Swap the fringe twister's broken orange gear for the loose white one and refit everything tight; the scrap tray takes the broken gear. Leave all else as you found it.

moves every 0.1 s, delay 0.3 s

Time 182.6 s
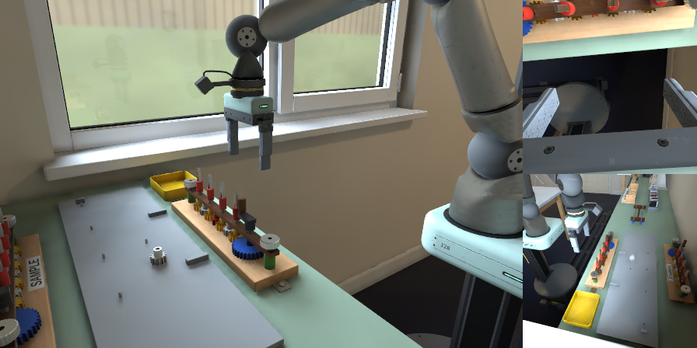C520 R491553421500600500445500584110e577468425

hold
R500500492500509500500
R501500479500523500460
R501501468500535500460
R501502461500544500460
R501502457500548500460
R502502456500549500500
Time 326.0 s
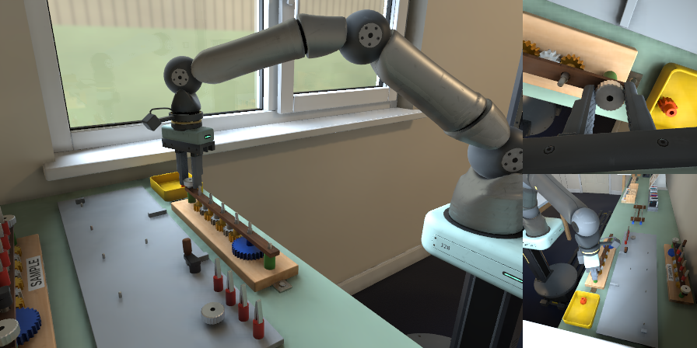C520 R459571433500600500430500571029e547494432

R500501500499554499500
R500501500499554499500
R500501500499555499500
R500501500500555499500
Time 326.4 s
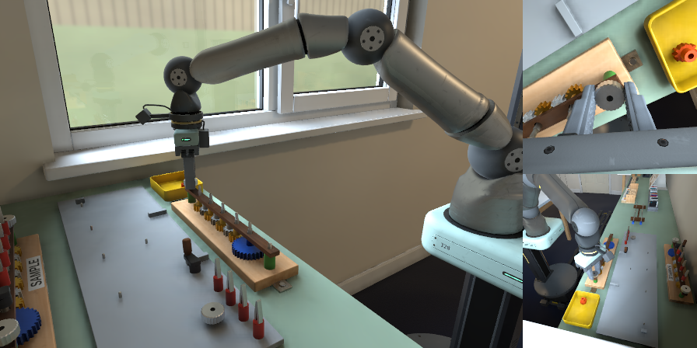C520 R459571433500600499506500600029e547494428

R500501500500554500500
R500501500500554500500
R500501500500554500500
R500501500500555499500
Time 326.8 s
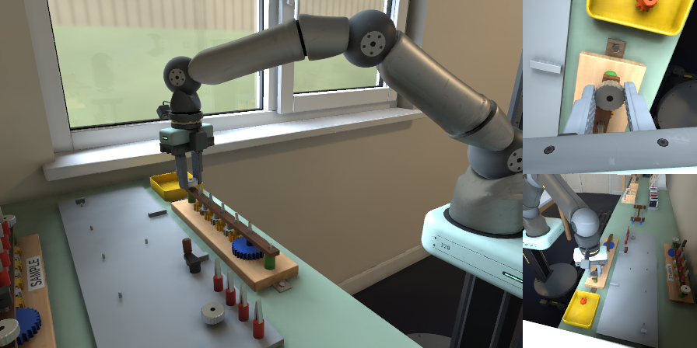C520 R459571433500600499578501563029e547495423

R500501500500555499500
R500501500500554499500
R500501500500554499500
R500501500500555499500
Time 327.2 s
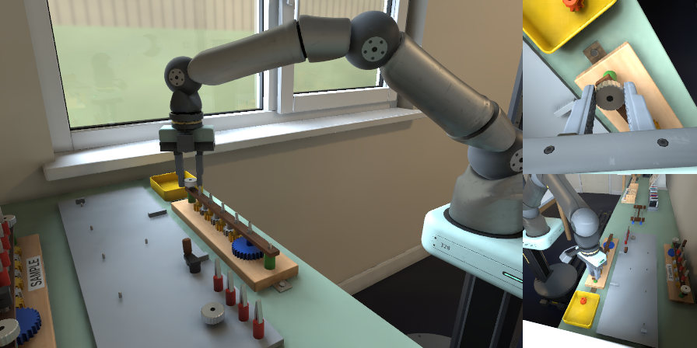C520 R459571433499600499599500484029e547496418

R500501500500555499500
R500501500500542499510
R500501500500520499500
hold
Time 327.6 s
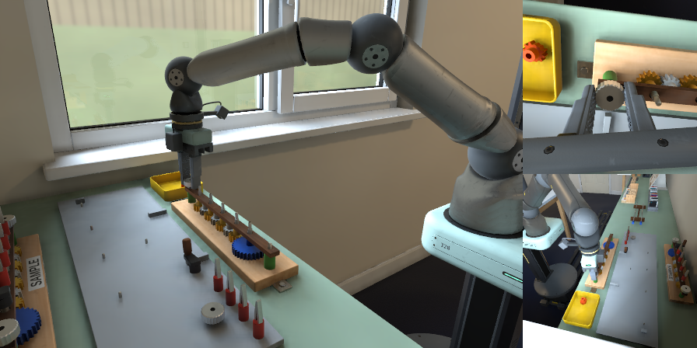C520 R459571433499600499555500416029e546498413

hold
R500499500500487500500
R500500500500465500500
R500500500500450500500
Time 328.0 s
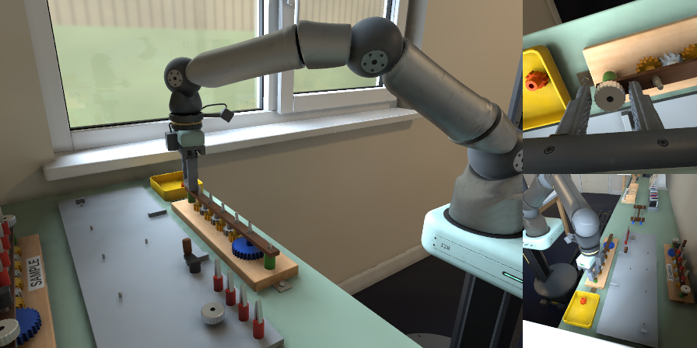C520 R459571433500600500539500408039e546499413

R500500500500446500500
R500499500500446501500
R500499500499446501500
R500500500500445500500
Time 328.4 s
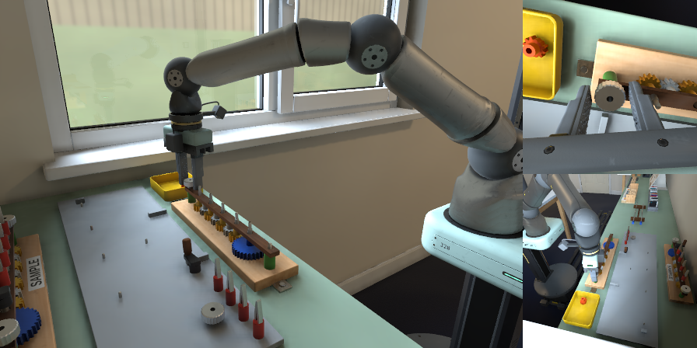C520 R459571433500600500587500451039e546497416

R500501500500445500500
R500500500500445500500
R500499500500446500500
R500500500500446500500
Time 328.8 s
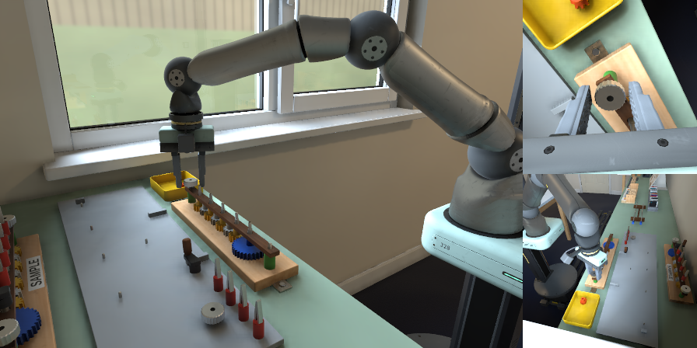C520 R459571433500600499595500532039e547495421

R501500500500446500500
R500500500499446500500
R500500500499445500500
R500500501500445501500
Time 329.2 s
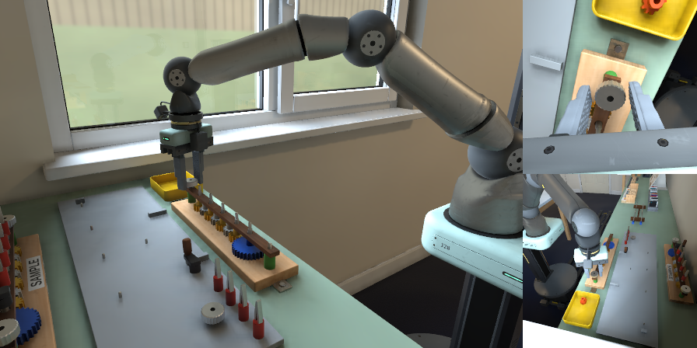C520 R459571433500600499540500592039e547495426

R500499500500446501500
R500500500500446500500
R500501500500446500500
R500500499500446500500
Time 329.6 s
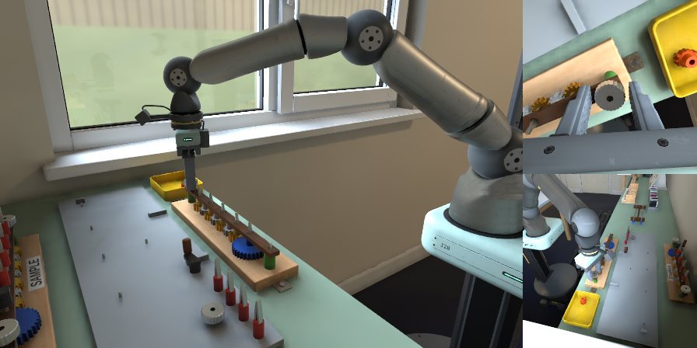C520 R459571433500600499459501591039e547494431

R500500500500445500500
R500500500500445500500
R500499500499446501500
R500500500499446501500
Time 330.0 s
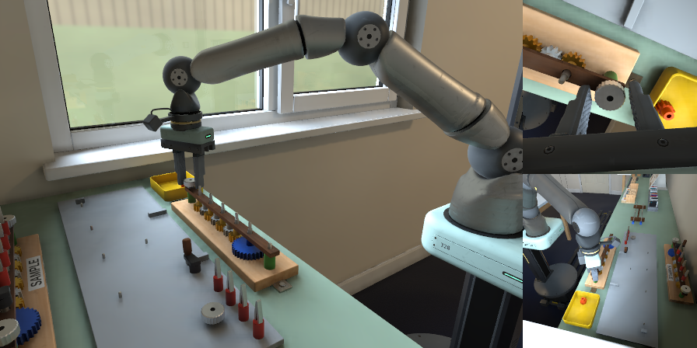C520 R459571433501600500405501530039e547495435

R500500501500445500500
R500500500500446500500
R500500500500446501500
R500500500500458501500
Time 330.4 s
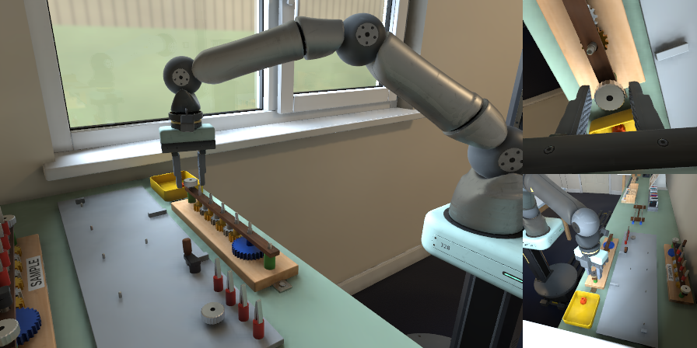C520 R459571433501600500414501450039e547496440

R500500500500480500500
hold
hold
R500500500500501500461
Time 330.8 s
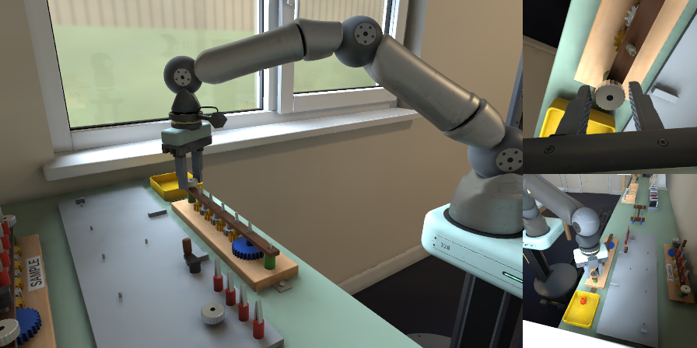C520 R459571433500600500456500410039e547496443

hold
R500500500500500500500
hold
R500500500500504500500
R500500500500523500500
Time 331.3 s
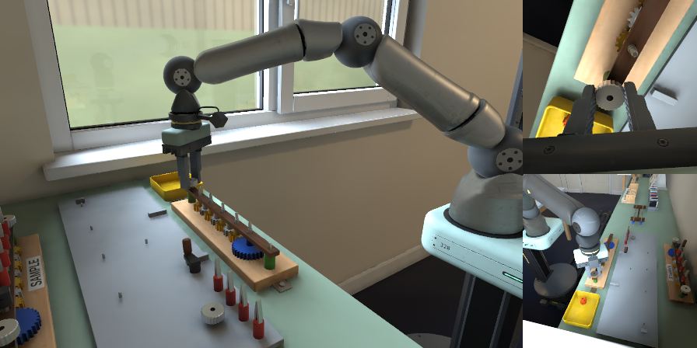C520 R459571433500600500456500410029e547496443

R500500500500544500500
R500500500500553500500
R500500500500554500500
R500500500500554500500
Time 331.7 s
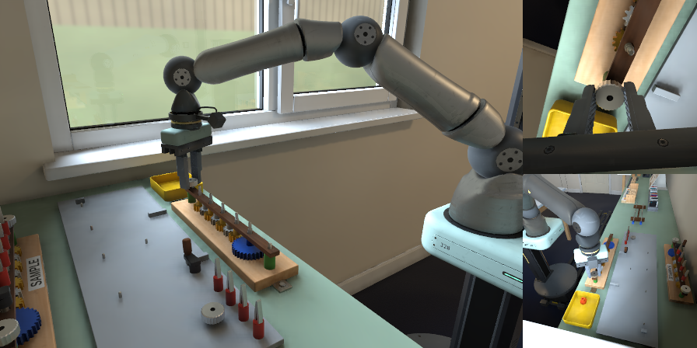C520 R459571433500600500428500431029e547496441

R500500500500554500500
R500500500501555500500
R500501500501555500500
R500501500500555500500
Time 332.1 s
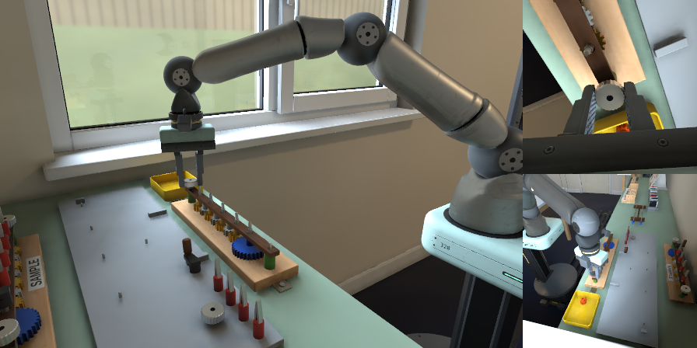C520 R459571433500600500400500495029e547494437

R500501500500554500500
R500501500500554500500
R500501500500555500500
R500501500500555500500
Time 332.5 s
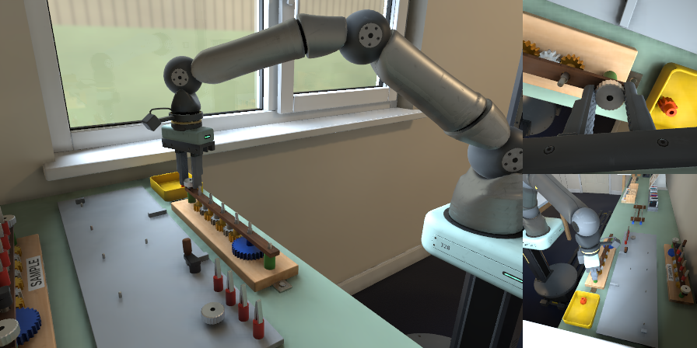C520 R459571433500600500430500571029e547494432

R500501500500554500500
R500501500500554499500
R500501500500555499500
R500501500500555500500
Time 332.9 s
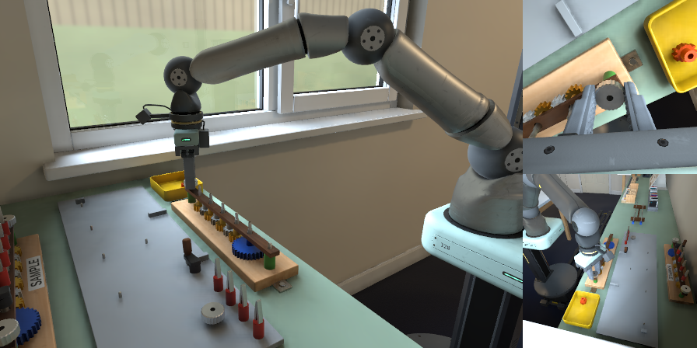C520 R459571433500600500516500599029e547494427

R500501500501554500500
R500501500501554500500
R500501500500554500500
R500501500500555500500
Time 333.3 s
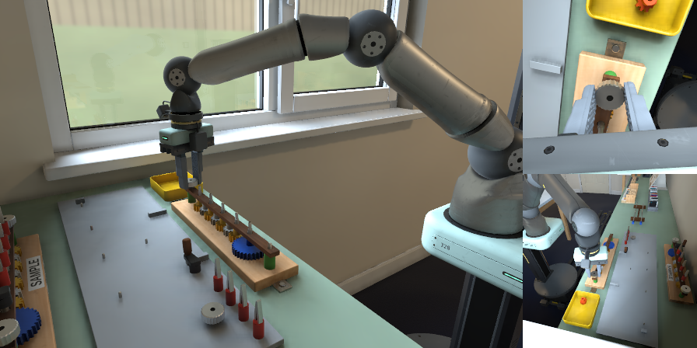C520 R459571433500600500578500563029e547495422

R500501500500555500500
R500501500500555500500
R500501500500554500500
R500501500500554499500
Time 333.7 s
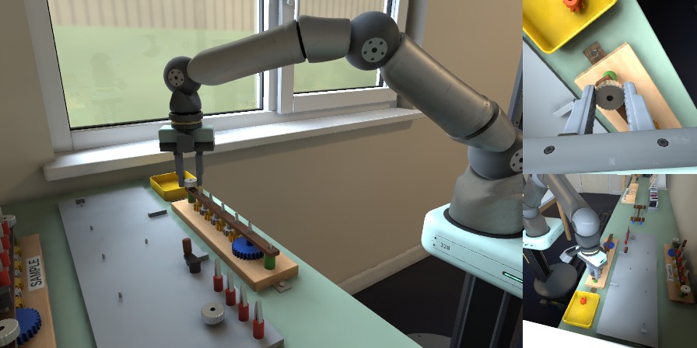C520 R459571433500600500599500484029e547497417

R500501500500551499510
R500501500500532500500
hold
hold
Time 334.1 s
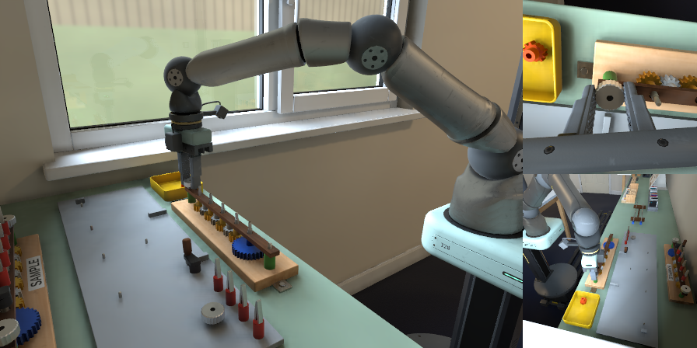C520 R459571433500600500556500417029e546499413

R500499500500496500500
R500500500500477500500
R500500500500456500500
R500500500500447500500
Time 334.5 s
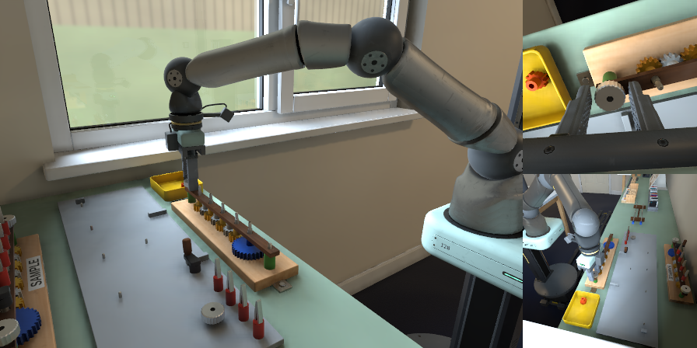C520 R459571433500600500540500408039e546499413

R500500500500446500500
R500500500500446500500
R500499500500445500500
R500500500500445500500
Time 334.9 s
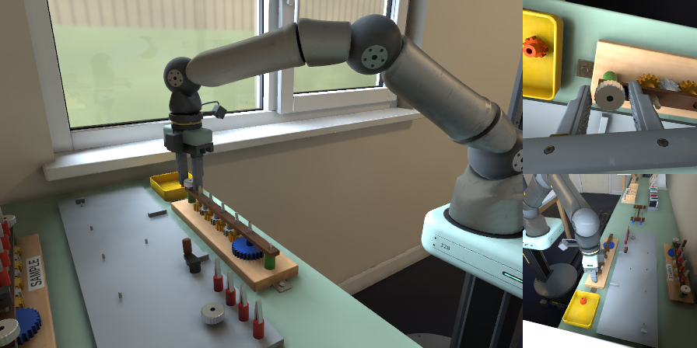C520 R459571433500600500587500451039e546497417

R500500500500446500500
R500500500500446500500
R500500500500445500500
R500500500500445499500
